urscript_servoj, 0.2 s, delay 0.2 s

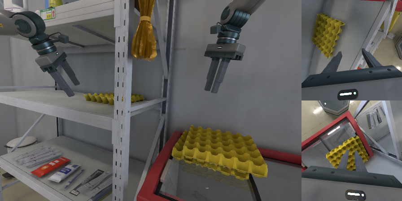R joints 43 120 -70 115 -71 51 -104, 291 -662 1096, 18 8 -98, 98 9 18, 23. L joints 76 14 -88 114 -132 73 -1, 563 -139 1063, 39 -42 -82, -87 12 -48, 82. Torso joints 848. Camera -133 -247 1112, 93 -35 -14, -35 -94 6
servoj([0.7440, 2.1030, -1.2278, 2.0095, -1.2471, 0.8840, -1.8081]) # right
rq_move(208) # right
servoj([1.3230, 0.2394, -1.5415, 1.9844, -2.3043, 1.2715, -0.0117]) # left
rq_move(91) # left
set_torso([0.848])

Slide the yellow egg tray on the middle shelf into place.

servoj([0.7597, 2.1064, -1.3800, 1.9233, -1.1489, 0.7572, -1.6467]) # right
servoj([1.2456, 0.1499, -1.4399, 1.7337, -2.2949, 1.2317, 0.1544]) # left
